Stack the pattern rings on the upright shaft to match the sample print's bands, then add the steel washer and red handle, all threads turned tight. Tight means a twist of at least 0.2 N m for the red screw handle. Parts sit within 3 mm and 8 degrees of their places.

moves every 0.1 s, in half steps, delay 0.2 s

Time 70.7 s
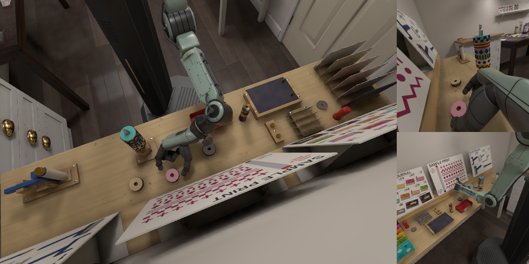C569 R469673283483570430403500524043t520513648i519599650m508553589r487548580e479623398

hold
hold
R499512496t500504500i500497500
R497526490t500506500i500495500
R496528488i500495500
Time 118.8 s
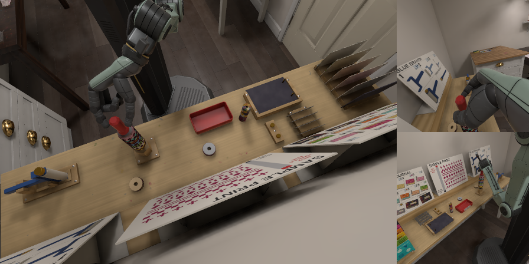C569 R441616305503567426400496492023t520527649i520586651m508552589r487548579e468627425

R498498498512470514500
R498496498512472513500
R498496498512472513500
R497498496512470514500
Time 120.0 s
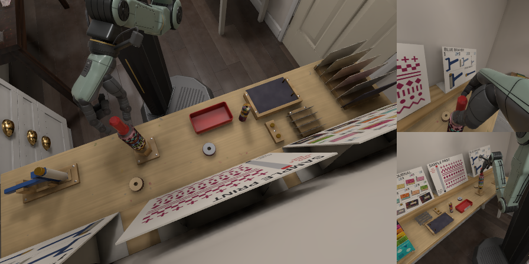C569 R441615304519589458433480428023t520527649i520586651m508552589r487548579e465627416

R500498498512470514500
R499498496512470513500
R499498496512472513500
R502498498512472513500
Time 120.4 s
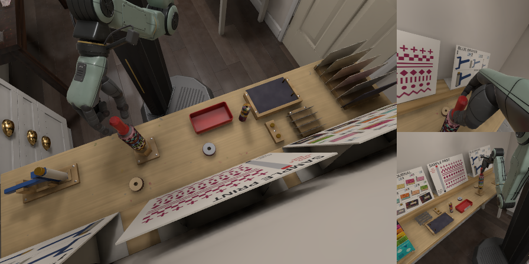C569 R441615304517594471454482413023t520527649i520586651m508552589r487548579e462626409

R502498498514470514500
R501498496514470514500
R501498496512472513500
R502498498512472513500
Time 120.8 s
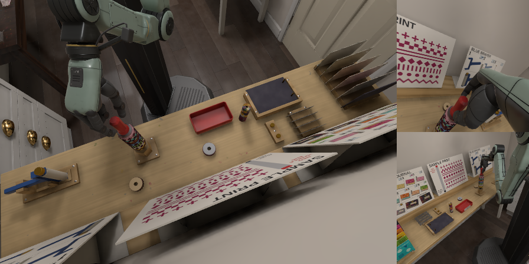C569 R440615304512598484477487404023t520527649i520586651m508552589r487548579e458624400

R502498498512472513500
R502498498512476511500
R502498498507482507500
R502500498505488505500
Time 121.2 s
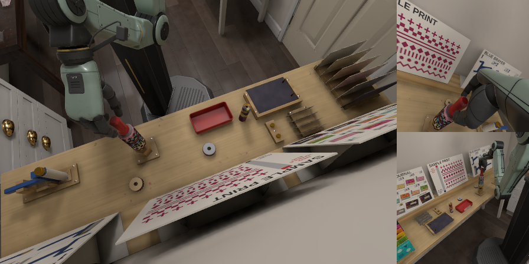C569 R440615304504600495500495400023t520527649i520586651m508552589r487548579e455621392

hold
hold
Rt500502500i501496500
Rt500506500i501492500
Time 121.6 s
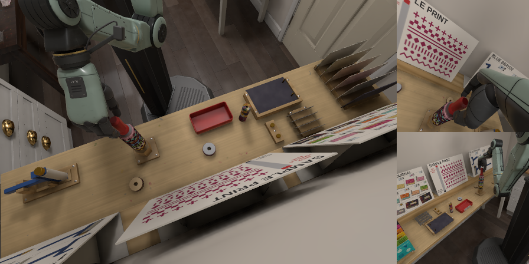C569 R441615303500600500510500400023t520527649i520586651m508552589r487548579e454620389

hold
Rt499505500i500493500
Rt499505500i500493500
Rt500505500i501493500
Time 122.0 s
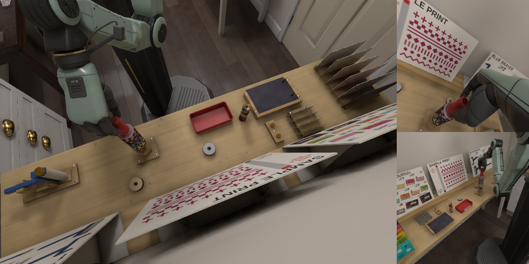C569 R441615303500600500509500400014t520532649i521579651m508553589r487548579e454620389

Rt500501499i500496499
Rt501505498i501493497m500500498r500500499
Rt501508498i501491497m500500496r500500496
Rt501509498
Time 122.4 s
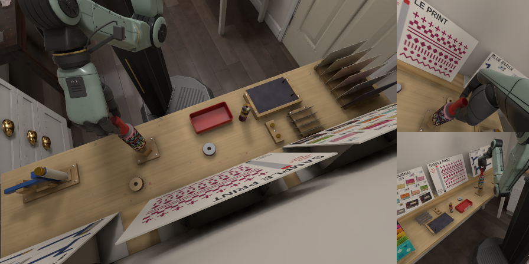C569 R441615303500600500509500400012t519533649i521576651m508553589r487548579e454620389

Rt501509498m500500496r500500496
Rm500500496r500500497
Rr500500497
Rm500500496r500501497
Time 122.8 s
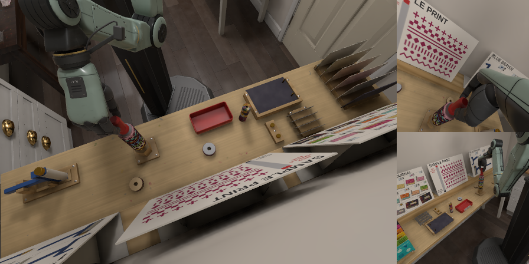C569 R441615303500600500509500400011t520534649i521575650m508553584r487548574e454620389

Rm500500496r500501497
hold
Rm500500497r500501497
Rm500500497
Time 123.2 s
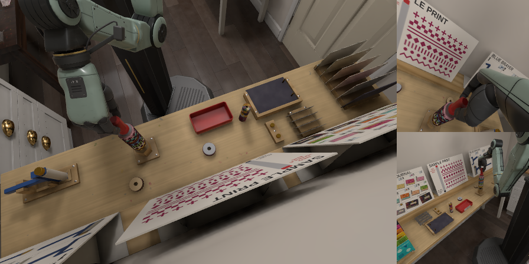C569 R441615303500600500509500400011t520534649i521575650m508553580r487549571e454620389

hold
Rm500501498r500502498
hold
hold
Rt501503499i501497499m500499502r500499502
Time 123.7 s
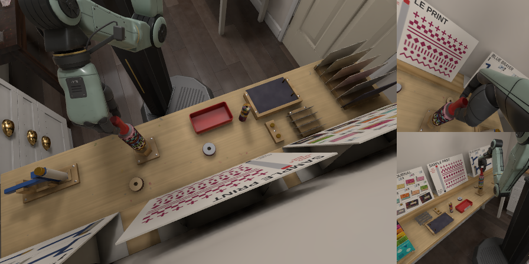C569 R441615303500600500509500400011t520534649i521575650m508554576r487551568e454620389

Rt500496500i500504500m500499503r500498503
Rt498496500i502505500m500499504r500498504
Rt492498500i508502500m500500503r500499503
Rt485503500i513497500m500500503r500500503
Rt483508500i515492500
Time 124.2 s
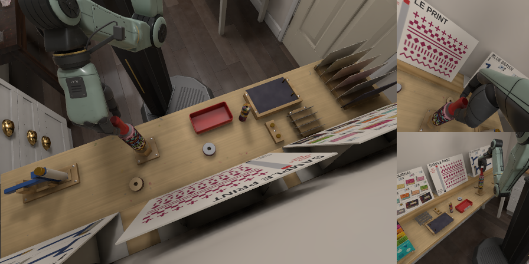C569 R441615303500600500509500400015t519531648i521578650m508553579r487550570e454620389

Rt488509500i510491500m500500502r500500502
Rt497509500i503491499m500500502
Rt505510499i496491498r500499502
Rt508510499i494491498
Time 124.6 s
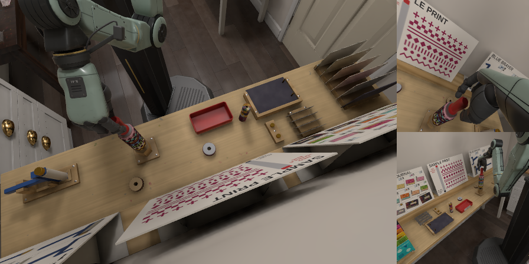C569 R441615303500600500509500400007t501536649i538572651m508553582r487550573e454620389

Rt508505500i495494499m500500501r500500501
Rt508503500i496495498
Rt509503500i495495498
Rt510503499i494496497
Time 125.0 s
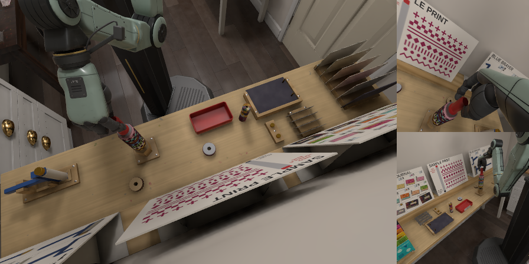C569 R441615303500600500509500400000t503542648i535568651m508553583r487549575e454620389

Rt511504499i493496498
Rt512504498i493496497r500500501
Rt512505498i494495498m500500501
Rt511507498i494494498
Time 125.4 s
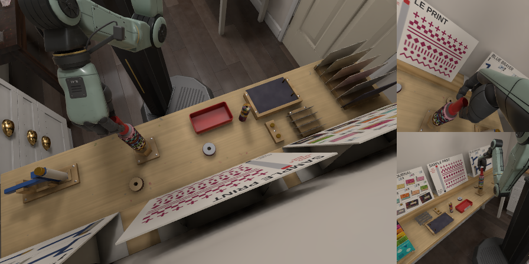C569 R441615303500600500509500400005t508538649i530571650m508553584r487549575e454620389

Rt509508498
Rt504499500i497502500
Rt502496500i499504500
Rt500495500i500505500
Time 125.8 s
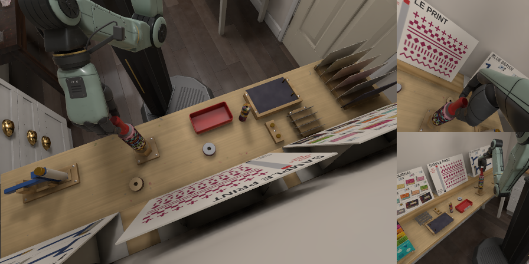C569 R441615303500600500509500400011t518534649i522575651m508553585r487549576e454620389

Rt495497500i505503500
Rt488502500i511498500
Rt484507500i515493500
Rt485509500i513491500
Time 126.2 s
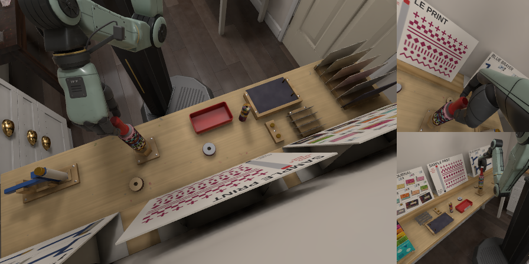C569 R441615303500600500509500400017t518530649i522579651m508553585r487549576e454620389

Rt494509499i506492499
Rt502510499i498491498
Rt508510499i494490498
Rt509505500
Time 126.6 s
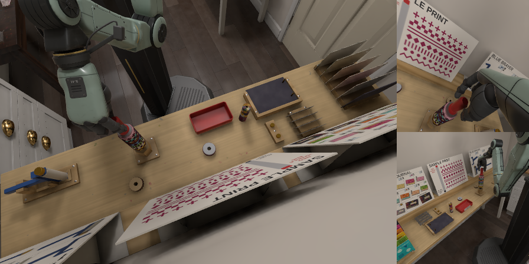C569 R441615303500600500509500400003t501539649i539570650m508553585r487549576e454620389

Ri496494498
Rt508504500i495495498
Rt509504499i494496497
Rt511504499i494496498
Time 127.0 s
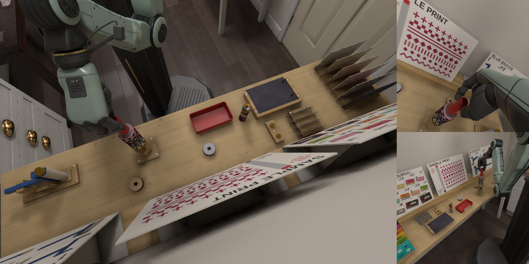C569 R441615303500600500509500400000t504541649i536568651m508553585r487549576e454620389

Rt512504498i493496497
Rt512505498i493495497
Rt512506498i493494497
Rt511508498i495493498
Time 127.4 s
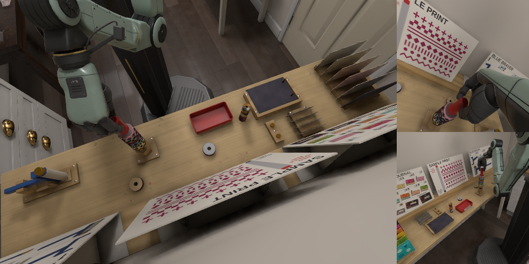C569 R441615303500600500509500400006t509537649i530572651m508553585r487549576e454620389

Rt505499500i496501500
Rt502497500i498503500
Rt501495500i500504500
Rt498497500i503503500
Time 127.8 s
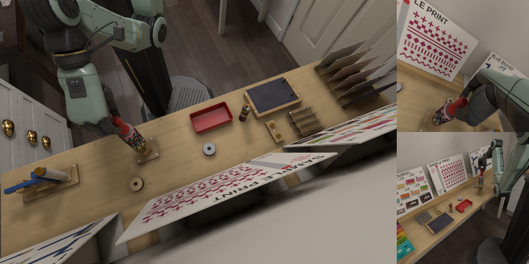C569 R441615303500600500509500400011t519534649i521575650m508553585r487549576e454620389

Rt491500500i509500500
Rt485505500i514496500
Rt484509500i515492500
Rt490509500i509492500
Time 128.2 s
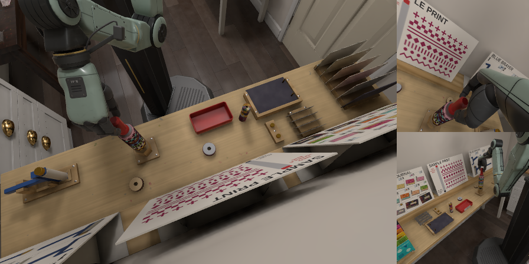C569 R441615303500600500509500400017t516530649i525579650m508553585r487549576e454620389

Rt499509499i501491499
Rt506510499i495490498
Rt508509499i494490498
Rt508504500i496494498
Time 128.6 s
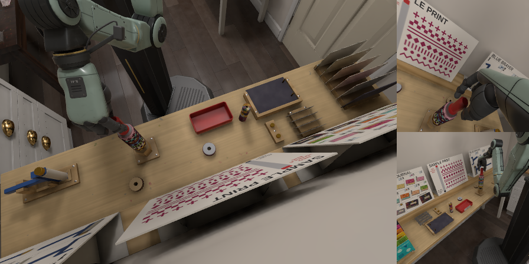C569 R441615303500600500509500400001t502541649i538568650m508553585r487549576e454620389

Ri495495498
Rt509503500i494496498
Rt510503499i493496498
Rt511504499i493496498
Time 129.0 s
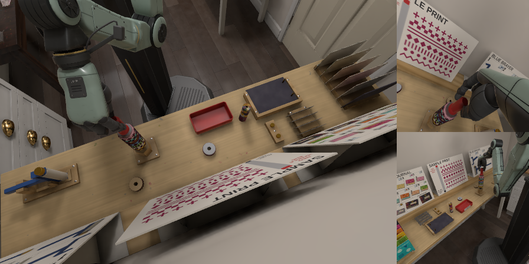C569 R441615303500600500509500400001t505541649i535568650m508553585r487549576e454620389

Rt511504498i493495497
Rt512506498i494494497
Rt511507498i495493498
hold
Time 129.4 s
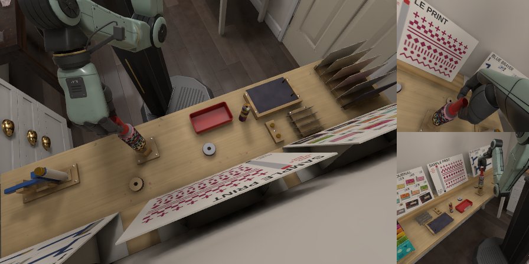C569 R441615303500600500509500400007t511536649i528573651m508553585r487549576e454620389

Rt503498500i497502500
Rt502495499i499505499
Rt500496499
Rt494498500i506502500
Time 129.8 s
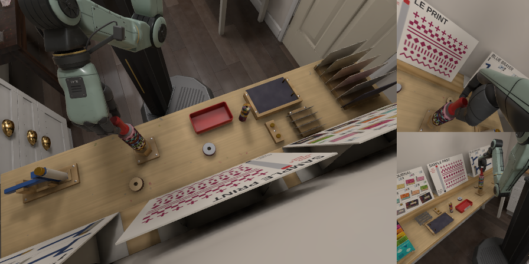C569 R441615303500600500509500400011t518533649i522575651m508553585r487549576e454620389

Rt487503500i513497500
Rt483507500i516493500
Rt487510500i512491500
Rt495509500i504492500
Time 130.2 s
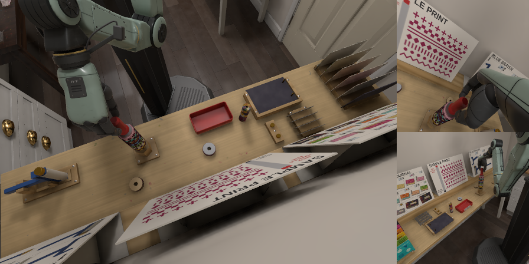C569 R441615303500600500509500400016t513530649i527579651m508553585r487549576e454620389

Rt503510500i497491499
Rt508510500i494490498
Rt508505500i495493498
Rt508503500i496495498
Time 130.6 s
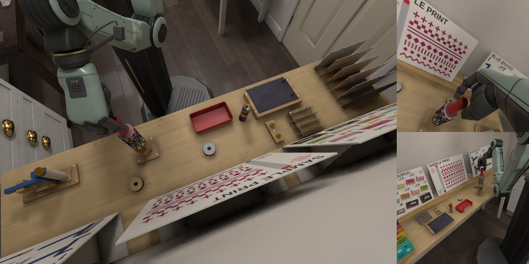C569 R441615303500600500509500400000t503542649i537567650m508553585r487549576e454620389

Ri495496498
Rt509503499i494496498
Rt511503499i494496498
Rt512503498i493496497
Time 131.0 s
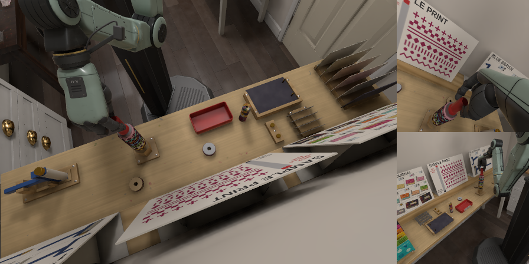C569 R441615303500600500509500400001t505541649i534568651m508553585r487549576e454620389

Rt512505498i493495497
Rt511507498i493494498
Rt510508498
Rt505499500i497501500
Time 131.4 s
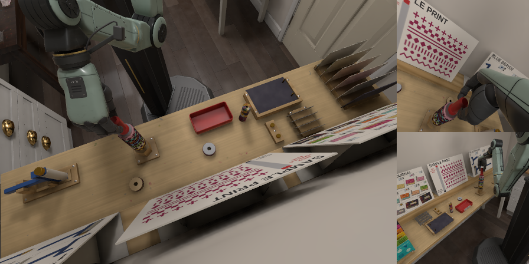C569 R441615303500600500509500400009t512535649i527574651m508553585r487549576e454620389

Rt502496500i499503500
R500500502t501495499i500505499
Rt497497500i504503500
Rt490501500i510500500
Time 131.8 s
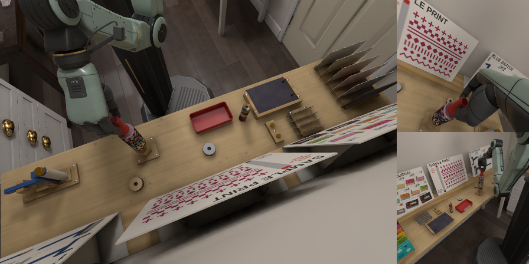C569 R441615303500600500509500400013t519532649i521577651m508553585r487549576e454620389

Rt484506500i515494500
Rt484509500i514491500
Rt491509500i507491500
Rt500509500i499491499
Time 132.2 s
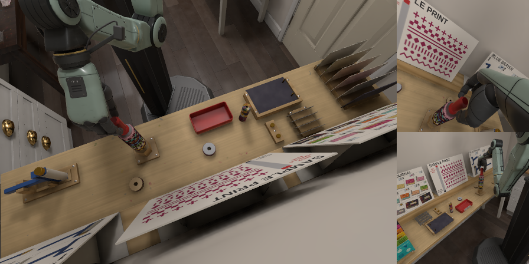C569 R441615303500600500509500400015t510531649i531578651m508553585r487549576e454620389

Rt507510499i494490497
Rt508509499i494491497
Rt508505500i496494498
Rt509504500i496495498
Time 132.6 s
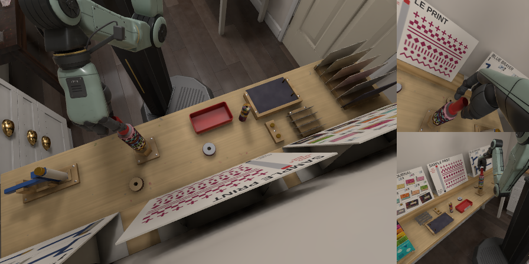C569 R441615303500600500509500400000t503542649i536567650m508553585r487549576e454620389

Rt510503499i495496498
Rt511503499i494496498
Rt512504498i493496497
Rt511504498i492495497
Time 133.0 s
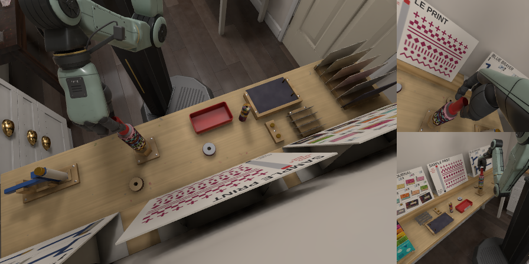C569 R441615303500600500509500400002t506540649i534569651m508553585r487549576e454620389

Rt511506498i492494497
Rt510507498i494493498
hold
Rt503498500i499502500
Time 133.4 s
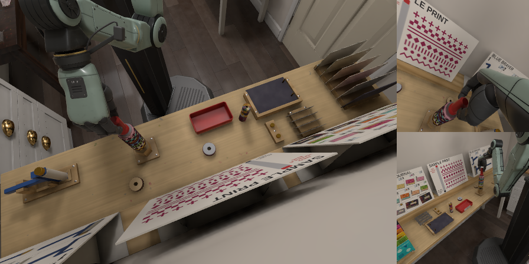C569 R441616303500600500509500400010t514535649i525574650m508553585r487549576e454620389

Rt501495500i500505500
Rt499495500i502504500
Rt492498500i507501500
Rt486504500i513496500
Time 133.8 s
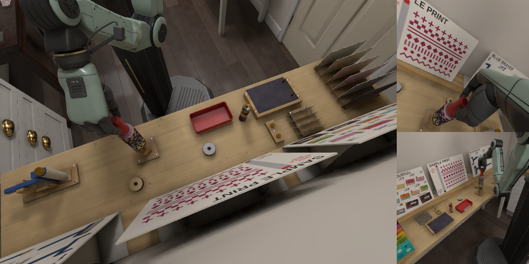C569 R441615303500600500509500400014t519532649i521577651m508553585r487549576e454620389

Rt483508500i515492500
Rt489510500i511491500
Rt497509499i503492499
R500500500t505510499i496491498
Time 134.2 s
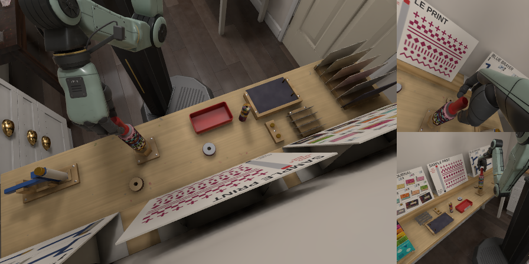C569 R441615303500600500509500400012t506533649i534576651m508553585r487549576e454620389

Rt508509499i494490497
Rt508505500i495494498
Rt508504500
Rt509503500i495496498
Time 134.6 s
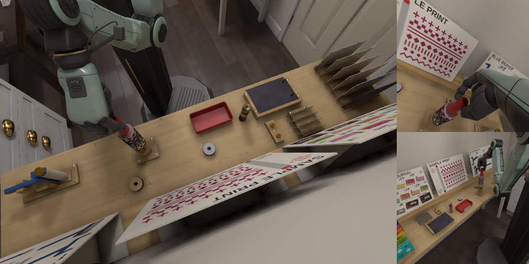C569 R441615303500600500509500400000t503542648i536568650m508553585r487549576e454620389

Rt510503499i494496498
Rt511503499i493496498
Rt512504499i492495498
Rt512505498i493494497
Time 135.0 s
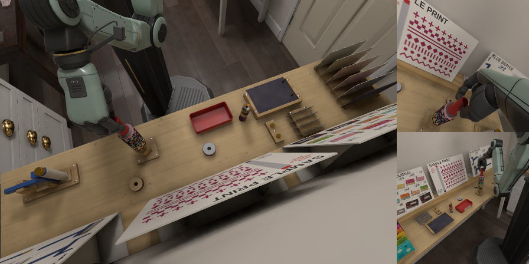C569 R441615303500600500509500400003t506540649i533570650m508553585r487549576e454620389

Rt512507498i494493497
Ri496492498
Rt504499500i497501500
Rt502496500i499504500
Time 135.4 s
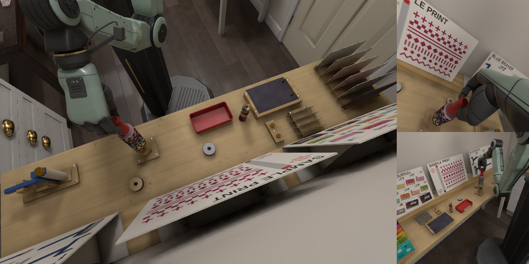C569 R441615303500600500509500400010t516534649i524574650m508553585r487549576e454620389

Rt500495500i500505500
Rt495497500i505503500
R500500500t488502500i511499500
Rt483507500i515493500
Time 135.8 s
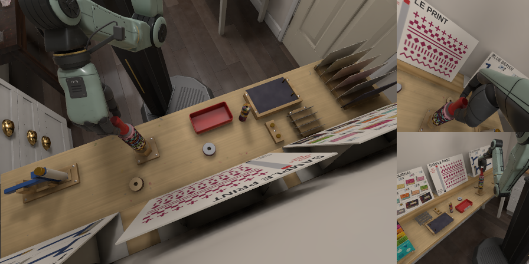C569 R441615303500600500509500400015t519531649i521578651m508553585r487549576e454620389

Rt485509500i513491500
Rt494509499i506491499
Rt503510499i499491498
Rt508510499i495490498
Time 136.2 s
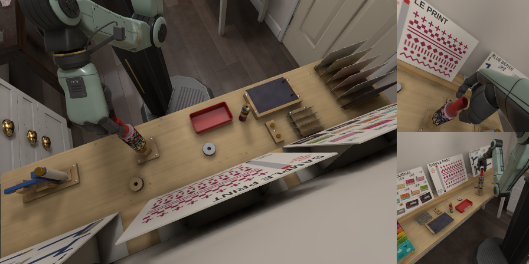C569 R441615303500600500509500400007t501536649i538572651m508553585r487549576e454620389

Rt509505500i495493498
hold
Rt508503500i495495498
Rt509503499i494496498
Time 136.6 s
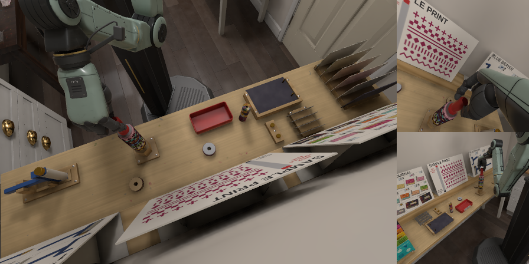C569 R441615303500600500509500400000t504542649i537567650m508553585r487549576e454620389

Rt511503499i493496498
Rt511504499i492496498
Rt512505498i493495497
Rt511506498i493494497
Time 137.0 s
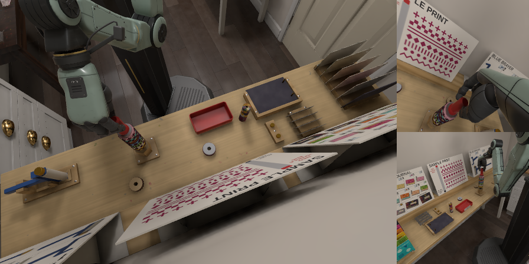C569 R441615303500600500509500400005t509538649i531571651m508553585r487549576e454620389

Rt510508498
Rt505499500i496501500
Rt502497500i498503500
Rt501495500i499505500
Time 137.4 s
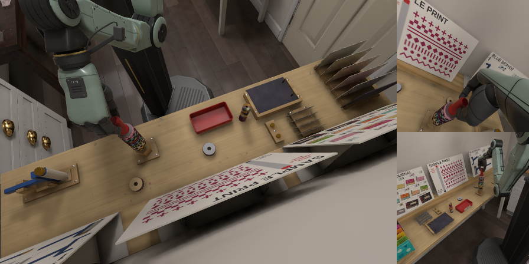C569 R441616303500600500509500400011t517534649i522575650m508553585r487549576e454620389

Rt498497500i503503500
Rt491500500i509501500
Rt485505500i514495500
Rt484509500i515492500
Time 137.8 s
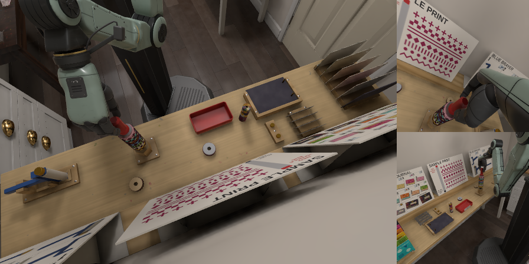C569 R441615303500600500509500400017t519530649i521579650m508553585r487549576e454620389

Rt490509500i509491500
Rt499509499i501491499
Rt506510499i495490498
Rt508509499i494491498
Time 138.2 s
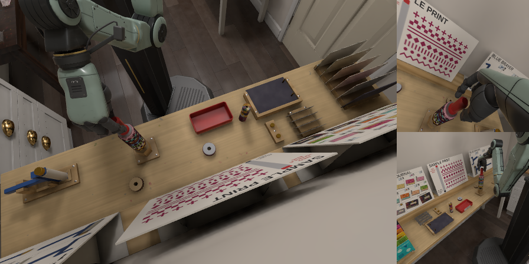C569 R441615303500600500509500400007t501537649i538572651m508553585r487549576e454620389

Rt508504500i496494498
Ri496495498
Rt509502500i495496498
Rt510503499i494497498
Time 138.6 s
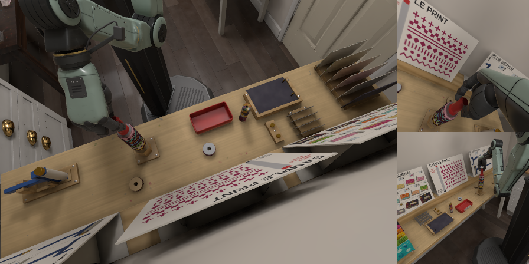C569 R441615303500600500509500400000t504542649i535567650m508553585r487549576e454620389

Rt511503499i493496498
Rt512504498i493495497
Rt512506498i493494497
Rt511507498i494493498
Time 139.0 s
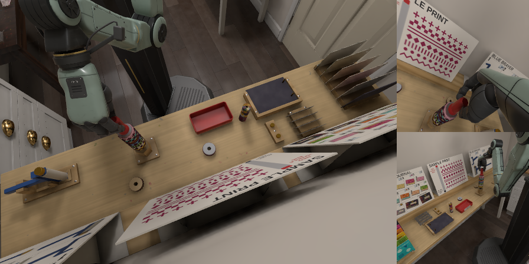C569 R441615303500600500509500400005t508538649i531572651m508553585r487549576e454620389

Rt509509498
Rt504498500i498502500
Rt501495499i499505499
Rt499495499i500505499
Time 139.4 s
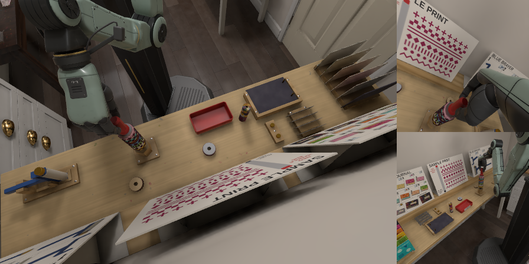C569 R440616303500600500509500400011t518534649i522575651m508553585r487549576e454620389

Rt494498500i506502500
Rt487503500i512497500
Rt484508500i516493500
Rt487510500i512491500
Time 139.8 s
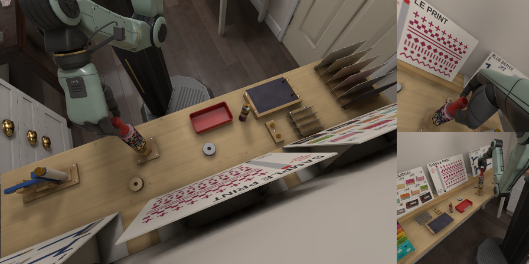C569 R441615303500600500509500400018t517529648i523580650m508553585r487549576e454620389

Rt495509500i504492500
Rt503510500i497491499
Rt508510500i494490498
Rt508505500i495493498
